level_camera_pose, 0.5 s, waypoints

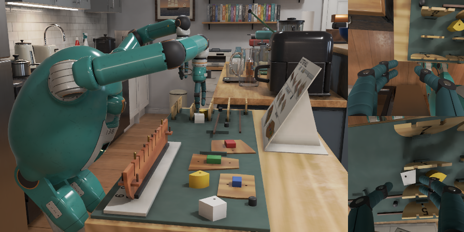R 98 298 1482, 0 100 -1, 21 1 98, 55, tips 0 -37 145, 12 35 146, -12 35 146. L 39 220 1763, 0 100 -1, -16 -1 -99, 34, tips 0 26 145, 12 -25 147, -12 -25 147. Base. Camera 384, 0 23 97, 100 0 0
R524574621500600499521501598055t500500500i500500500m500500500 L510555691500600499484499401034t500500500i500500500m500500500 B500500500

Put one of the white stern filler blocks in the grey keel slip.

R525579621501600500522500597056 Lt500500501
